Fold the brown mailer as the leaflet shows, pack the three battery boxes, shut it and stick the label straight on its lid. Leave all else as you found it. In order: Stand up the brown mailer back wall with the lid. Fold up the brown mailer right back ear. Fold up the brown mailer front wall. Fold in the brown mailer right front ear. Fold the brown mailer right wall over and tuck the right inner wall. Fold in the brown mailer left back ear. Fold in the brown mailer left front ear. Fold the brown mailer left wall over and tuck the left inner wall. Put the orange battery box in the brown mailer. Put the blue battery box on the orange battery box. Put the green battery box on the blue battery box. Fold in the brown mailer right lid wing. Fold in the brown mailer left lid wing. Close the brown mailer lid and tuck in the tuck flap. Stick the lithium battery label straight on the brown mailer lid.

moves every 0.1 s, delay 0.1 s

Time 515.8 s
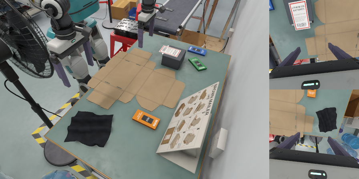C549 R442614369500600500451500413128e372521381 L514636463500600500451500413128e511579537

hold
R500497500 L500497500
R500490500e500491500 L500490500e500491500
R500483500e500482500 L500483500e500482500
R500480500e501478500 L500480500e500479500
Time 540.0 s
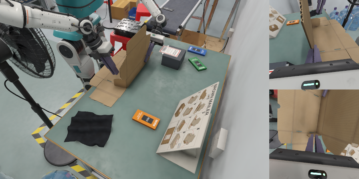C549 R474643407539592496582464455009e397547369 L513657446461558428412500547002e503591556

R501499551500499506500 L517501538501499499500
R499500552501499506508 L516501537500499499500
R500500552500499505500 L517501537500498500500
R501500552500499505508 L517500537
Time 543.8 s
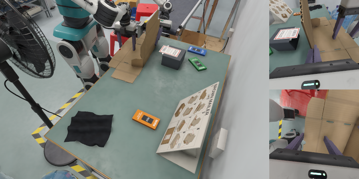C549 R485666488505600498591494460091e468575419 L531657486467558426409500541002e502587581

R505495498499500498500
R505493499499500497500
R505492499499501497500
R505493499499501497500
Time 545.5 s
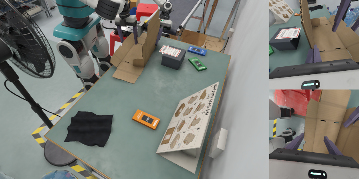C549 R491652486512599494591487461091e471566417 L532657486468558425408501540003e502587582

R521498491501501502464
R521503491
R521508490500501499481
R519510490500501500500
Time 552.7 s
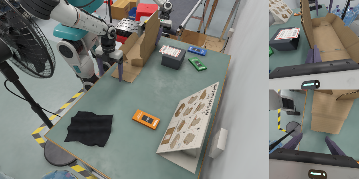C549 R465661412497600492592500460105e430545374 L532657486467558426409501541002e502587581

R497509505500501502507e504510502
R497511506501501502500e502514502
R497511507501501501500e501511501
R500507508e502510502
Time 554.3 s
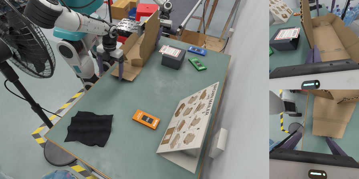C549 R464662417493599492590502457112e430552374 L532657486467558426409501541002e502587581

hold
Re506492501
Re513485503
Re516484505
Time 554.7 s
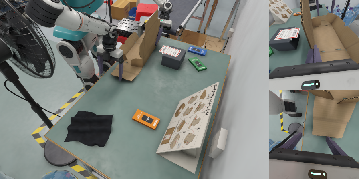C549 R464662417493599492590502457112e432549375 L532657486467558426409501541002e502587581

Re517482506
hold
Re506492502
hold
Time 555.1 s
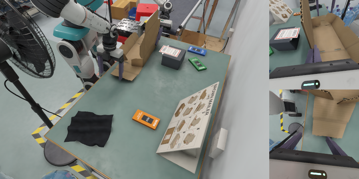C549 R464662417494599492590502457112e437544377 L532657486467558426409501541002e502587581

hold
hold
R504497506508498496500e479501491
R505495509515498492500e458504484
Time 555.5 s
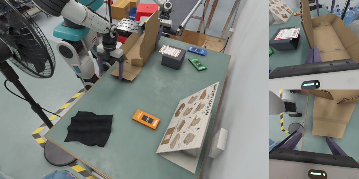C549 R464662417495600495590503457112e434544375 L532657486467558426409501541002e502587581

R506496510518498490500e449508484
R507497510518498490500e452511489
R507497511518498490500e458508493
R508496512518497489500e465508497
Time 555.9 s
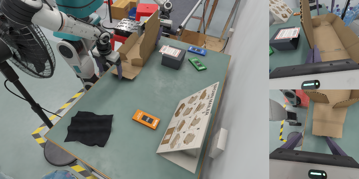C549 R464661419507598519590502456112e413548370 L532657487467559426409501541002e502587581

R508495513517497490500e471508499
R509493515517497490500e478506500
R509492516515498492500e485504500
R509491516511499494500e494505501
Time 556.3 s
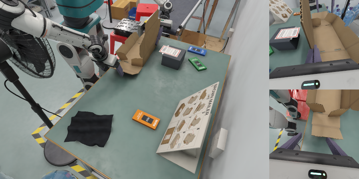C549 R467658424519589542591500458112e403550369 L532657487467559426409500541002e502587582

R509500517e508506501
R509511518e521507501
R509515519498499501500
R509512519495499501500
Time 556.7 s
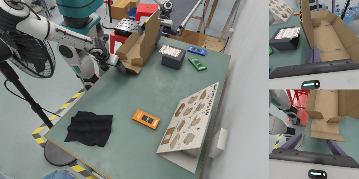C549 R470661430521587544590500457112e408552370 L532657487467559426409501541002e502587582

R500501500500500500500 L500500500500500500500
hold
hold
hold
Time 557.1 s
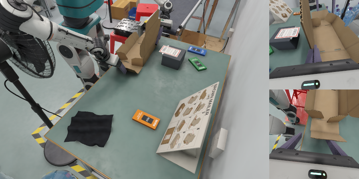C549 R470661430521587544590500457112e408552370 L532657487467559426409500541002e502587582

hold
R500494504500499499500 L500503498
R499488507498499497500 L500505498
R500485509495499496500 L500506498
R503485510492499495503e493501500
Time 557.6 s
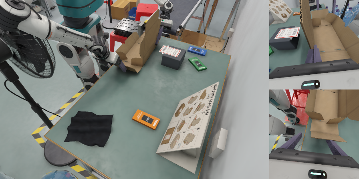C549 R470657432524588542590496458112e406551369 L532657487466558426409500542002e503587580

R506485512489500494500
R507486515487501493505 L499506499
R509487518486503492500
R510490519487505493503
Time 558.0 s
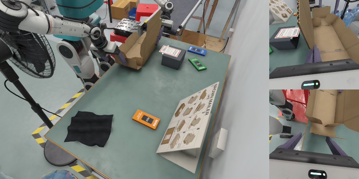C549 R472651436532591526589480458117e407554370 L532657487465558426409498542003e503587580

R511492519488507494500
R510494519488508495503
R509497519488509496500
R510498518489510497500
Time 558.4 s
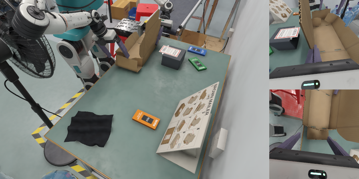C549 R475648445542590505581464454123e425566376 L532657487466559427409500542003e503587581

R510498518491509498500
R509499517492508499500
R508500516493508501500
R507500515495507502500
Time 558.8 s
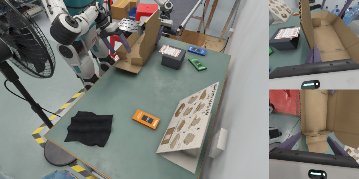C549 R479647452544589487573456449123e442577389 L532657487466559426409500542002e503587581

R505500509
R502500503499501501500
hold
hold
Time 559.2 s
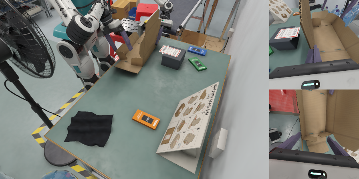C549 R481647456542589481572455446123e446580394 L532657487466559426409500542002e503587581

Re502496500
Re510488500
Re518479502
Re521475503
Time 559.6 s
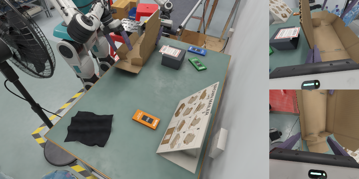C549 R481647456542589481572455447123e450575394 L532657487466559426409500542002e503587581

Re521474505
Re521473507
Re519475509
hold
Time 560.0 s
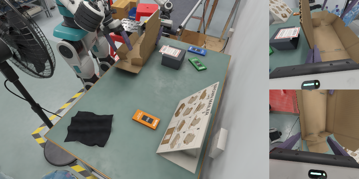C549 R481647456542589481571455447123e459564397 L532657487466559426409500542002e503587581

hold
R499500497501499501497
R494499485503493503500e482483476 L500506499501499502500
R487498472505487505500e463468457 L501506499502499504500
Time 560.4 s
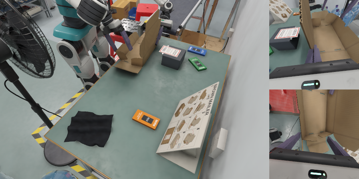C549 R480647455541589483573456448123e457560393 L532657487466558426409500542002e503587580

R483498465508486507500e442464448 L501506498503500505500
R481500464510488508494e421474449 L501506498503500505500
R480502462513492509500e407484460 L501506498503499504500
R480504460515496509497e406489474 L500506499502499504500
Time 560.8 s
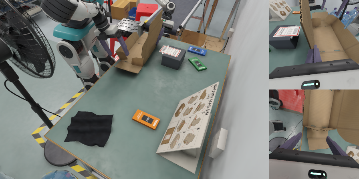C549 R471647437531595505587474458114e425548372 L533657487460558429410489542002e505587575

R481506461516497509500e419495489 L500506499
R483509465516498508500e438500498
R489519478516498505500
R496529492516498502500
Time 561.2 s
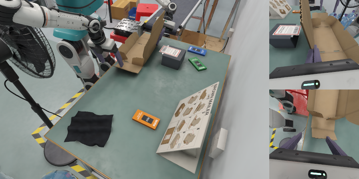C549 R465650424520594526590492457111e399547369 L533657487459558429410487541002e505586573

R503530503513499500500 L499506499501500500500
R507524512509500499500e514515501
R508511517505500499500
R507496517
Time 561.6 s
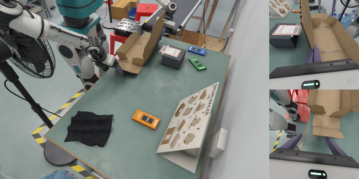C549 R467661426520589542590500457111e404553370 L533657487459558430410486541002e506586573

R508488516499499498500
R508487514497499497500
R506486513495500495500
R506485512494500494500
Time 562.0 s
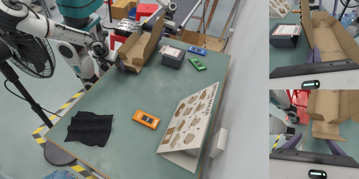C549 R469656432523589540590496457111e405552370 L533657487459558430410486542002e506586573

R505490507496500495500 L499506499500499499500
R502497503498500498500
hold
hold
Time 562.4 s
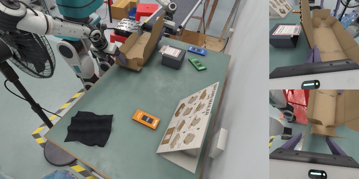C549 R471653435528589534590488457111e404552370 L533657487459558430410486541002e505586573

R502498508494500497505
R506495516488502493508
R510493519486505492500e520523505
R511494519486508493503
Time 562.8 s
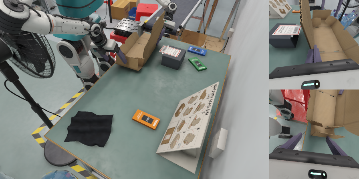C549 R472651439535591524588477457119e409557371 L533657487459558430410486541002e505586573

R511496519487510494500
R511497520488510495500
R510499520489510497500 L498506500499500497500
R509500519489510499500 L498506500498500495500
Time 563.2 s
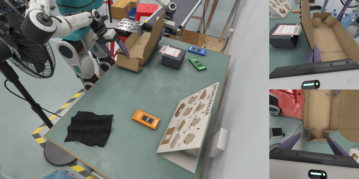C549 R476649448544590501578462451122e427572379 L533657487459558430410487541002e505586574

R509499518490509501500 L498506500497499494500
R509499518492508502503 L498505500497499494500
R509500517493506503500 L498506500497500494500
R508501515495504503500 L498506500497500494500
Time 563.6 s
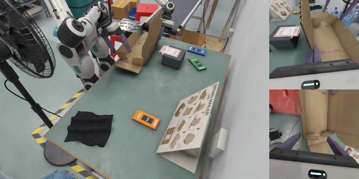C549 R480649456542589483572456447122e444583395 L532657487464559427409495541002e503587579

R505501509497503502500
hold
hold
hold
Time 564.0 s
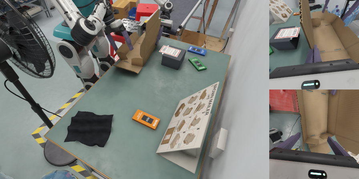C549 R482649459540589478571455446125e447585399 L532657487466558426409500542002e503587581

hold
hold
Re507492499
R501500501e517481500
Re522474501
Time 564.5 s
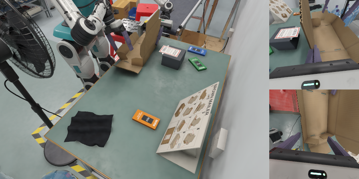C549 R482649459540589478571455446125e451581399 L532657487466558426409500542002e503587581

Re523473503
Re530463505
R501500499e527464507
Re522469509
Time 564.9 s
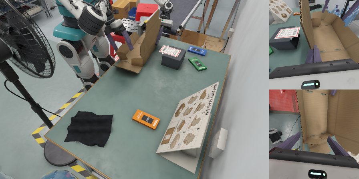C549 R482649459540589478571455446125e461569402 L532657487466558426409500542002e503587581

Re518474510
hold
hold
hold
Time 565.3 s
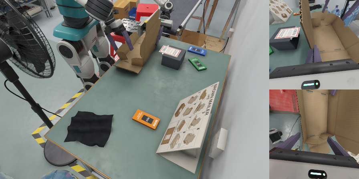C549 R482649459540589478571455446125e465562404 L532657487466558426409500542002e503587581

R494497483503493502496e485482473 L500506499501499501500
R487494467507486504493e463466447 L501506499502499504500
R483493460509485505500e445461439 L501506499503500505500
R483494461509486506490e436461447 L501506498503500505500
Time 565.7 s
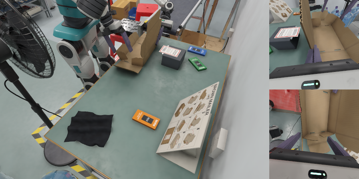C549 R478647450538592489579461453125e452551386 L533657487463558427409495542002e504587578

R482497461511490507500 L501506499503500505500
R480500460514494509497e414474464 L501506499503499505500
R481501461515497509500e415487476 L500506499503499504500e500499493
R483502464515498509500e431493489 L500506499503499504500
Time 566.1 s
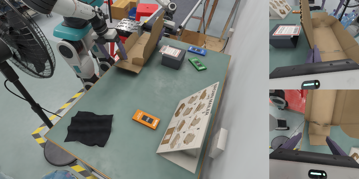C549 R470646432528596510589479459112e417539370 L533657486458558430410485541002e506586572

R487511474515498507500e456501496 L500506499502500503500
R493523485516498504500e479511498
R497533494516499501500e496518500
R501536501515499499500e505524501
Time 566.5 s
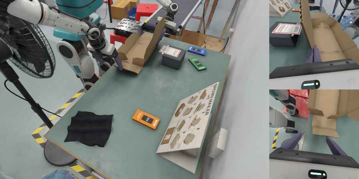C549 R465653423519592533591496458112e405543369 L534658486456558431411481541002e506586570

R502526503510499499500e506520501
R500511501504500499500
hold
hold
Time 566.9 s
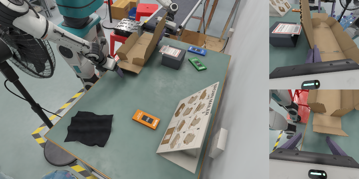C549 R466662423520587544591500458112e407548369 L534658486456558431411481541002e506586569

R500501500
hold
R501501503
R505504510e509505501
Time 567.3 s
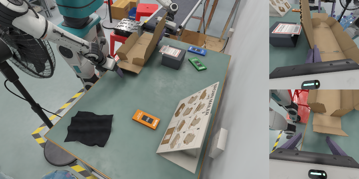C549 R466662423520587544591500458112e407548369 L534658486456558431411481541002e506586570

R508507516e514510502
R509505516e511510502
R508502516e508509502
R507501515e507509502
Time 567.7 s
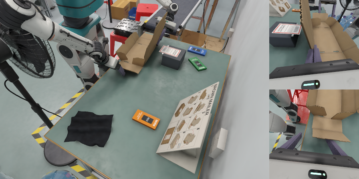C549 R469664429520587544591500458112e412552370 L534658486456558431411481541002e506586569

R507499515e505509502
R506494512499500500500e500506501
R505491511497500499500e498503500
R507490515494500496500
